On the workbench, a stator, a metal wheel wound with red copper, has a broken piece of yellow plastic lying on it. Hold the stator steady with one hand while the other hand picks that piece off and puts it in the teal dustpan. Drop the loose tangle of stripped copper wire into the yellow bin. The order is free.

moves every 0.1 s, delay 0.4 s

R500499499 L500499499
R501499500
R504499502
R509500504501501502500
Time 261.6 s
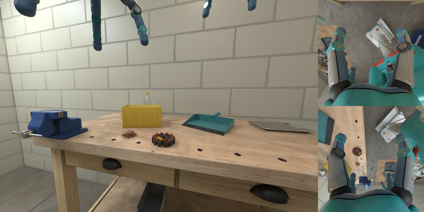C507 R542450314499600501414500449126t500427623i572500623m500572623r428500623e603424286 L478478296500600500585500553126t500573623i573500623m500427623r427500623e426434247

R515501507501502503500e514508499
R520503511501502503500e517510498
R523505514501502504500e520514500
R526509516501502504500e523518502
R528514518501501505500e525523504
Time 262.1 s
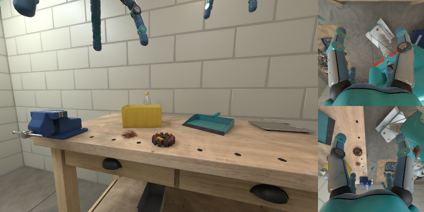C507 R545450316497600501414498449126t500427623i572500623m500572623r428500623e607426287 L478478296500600500585500553126t500573623i573500623m500427623r427500623e426434247

R528519519500500505500e525527507
R525524519499498505500e523531511
R519529519499496505500e520534515
R512534519498494504500e515537519
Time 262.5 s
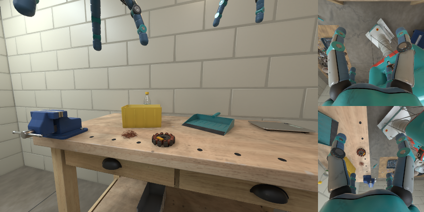C507 R555454322491600503412494452126t500427623i572500623m500572623r428500623e616434287 L478478296500600500585500553126t500573623i573500623m500427623r427500623e426434247

R503537518498491503500e509537523
R494540516498488503500e503537526
R485540513498486502500e496536530
R475538509499483501500e488533533
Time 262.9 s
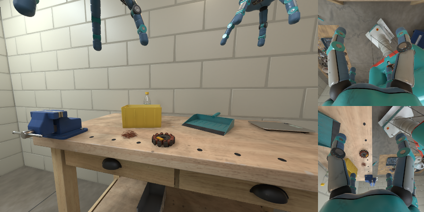C507 R564466331483599500416486448126t500427623i572500623m500572623r428500623e625449294 L478478295500600500585500553126t500573623i573500623m500427623r427500623e426434247

R467536506500481500500e481529534
R463532502501480499500e476525533
R460528497502479498500e472519531
R459524493503479497500e470513528
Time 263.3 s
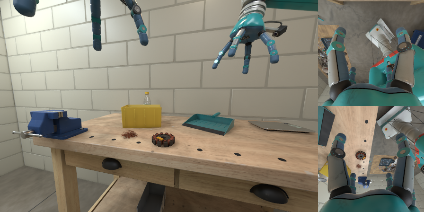C507 R560484338480598493428481433126t500427623i572500623m500572623r428500623e624465307 L478478295500600500585500553126t500573623i573500623m500427623r427500623e426434247

R461519490504479496500e467506525
R464516489505480496500e468502521
R468513488506482497500e470501517
R472510488506484497500e471498514
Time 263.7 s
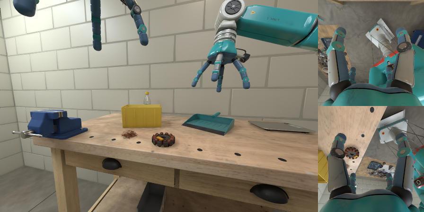C507 R543499338486598489452484414126t500427623i572500623m500572623r428500623e611474321 L478478295500600500585500553126t500573623i573500623m500427623r427500623e426434247

R477507489505486496500e475499512 L501498499
R482505491504488497500e480496508
R488504493503492498500
R493501495502495499500
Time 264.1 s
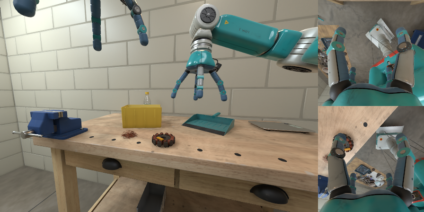C507 R527506333495600494479493402126t500427623i572500623m500572623r428500623e597475329 L478478295500600500585500553126t500573623i573500623m500427623r427500623e426434247

R497499497
hold
hold
hold
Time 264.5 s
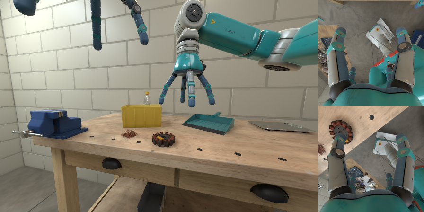C507 R519508330500600500495500400126t500427623i572500623m500572623r428500623e590473332 L478477296500600500585500553126t500573623i573500623m500427623r427500623e426434247

hold
hold
R501497499
hold
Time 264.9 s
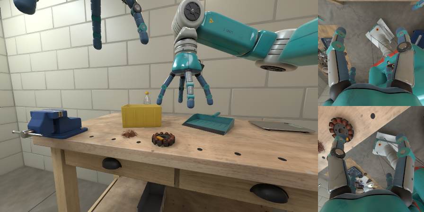C507 R519508330500600500496500400126t500427623i572500623m500572623r428500623e590473332 L478477296500600500585500553126t500573623i573500623m500427623r427500623e426434247

R501498499
hold
hold
R493503505502500501500t500505500i495500500m500495500r505500500
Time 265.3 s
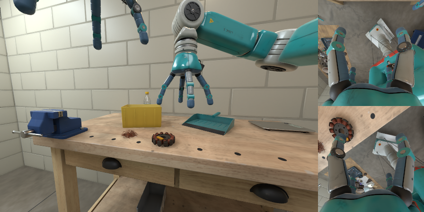C507 R519508330500600500496500400126t500427623i572500623m500572623r428500623e590473332 L478477295500600500585500553126t500573623i573500623m500427623r427500623e426434247

R484508512503500503500t500512500i488500500m500488500r512500500
R476513519505500504500t500511500i489500500m500489500r511500500
R471516524506501506500t500509499i490500499m500490499r510500499
R466518527507501507500t500506499i490500499m500490499r510500499
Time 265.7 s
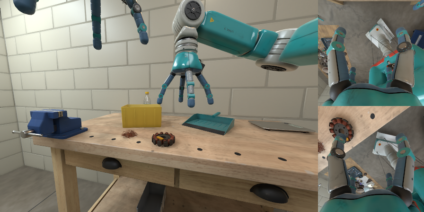C507 R519508330500600500495500400126t500428623i572500623m500572623r428500623e589474333 L478477295500600500585500553126t500573623i573500623m500427623r427500623e426434247

R462520530508501507500t500505500i489500500m500489500r511500500
R461521531509501507500t500505500i495500500m500495500r505500500
R461521531509501508500t500506500i495500500m500495500r505500500
R461521531509500508500t500504500i499500500m500499500r501500500
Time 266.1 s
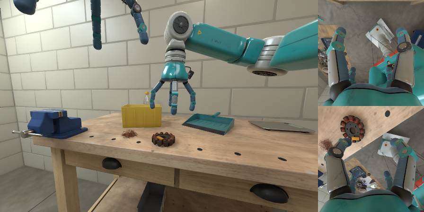C507 R507515340493599508494507400103t500441623i558500623m500558623r442500623e581479335 L478477295500600500585500553126t500573623i573500623m500427623r427500623e426434247

R462521530509501508500i490500500m500490500r510500500
R465519528508501507500i498500500m500498500r502500500
R470516525507501506500t500501500i497500500m500497500r503500500
R475512520506500506500t500503500i502500500m500502500r498500500
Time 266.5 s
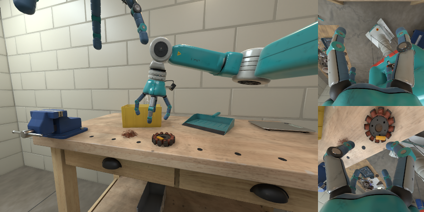C507 R490525354483596520492519402088t500448623i550500623m500550623r450500623e569486337 L478477295500600500585500553126t500573623i573500623m500427623r427500623e426434247

R481509514504500504500t500503500i502500500m500502500r498500500
R487507510503501503500 L501499499
R491504507503501502500
hold
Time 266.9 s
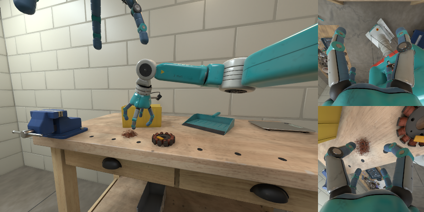C507 R475533366474592530489528405083t500449623i546500623m500546623r454500623e560491336 L478477296500600500585500553126t500573623i573500623m500427623r427500623e426434247

hold
R500498499500500501500
hold
hold
